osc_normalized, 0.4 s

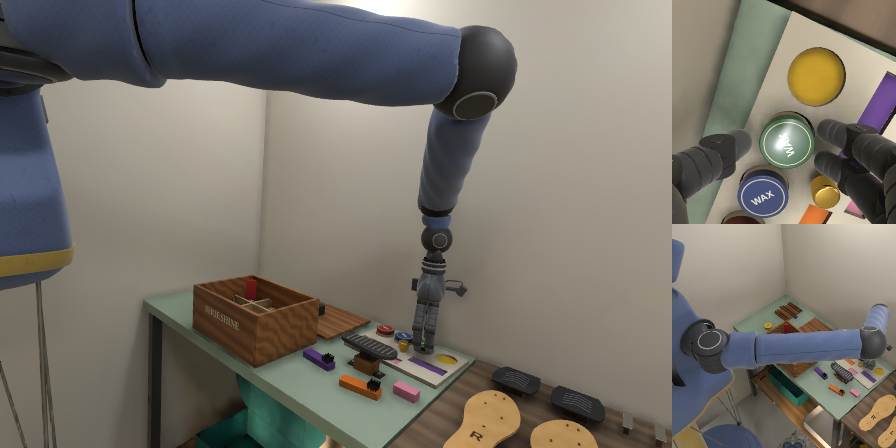R 829 -495 40, -1 0 -100, -98 -22 1, 55, tips 0 -39 176, 15 38 178, -15 38 178. Base. Camera -38 -796 421, 81 57 -11, 58 -81 7

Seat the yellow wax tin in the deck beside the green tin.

[-0.082, 0.292, 0.240, 0.000, 0.000, 0.000, 0.25, 0.000, 0.000, 0.000, 0.000, 0.000, 0.000, 0.000, 0.000, 0.000, 0.000, 0.000, 0.000]
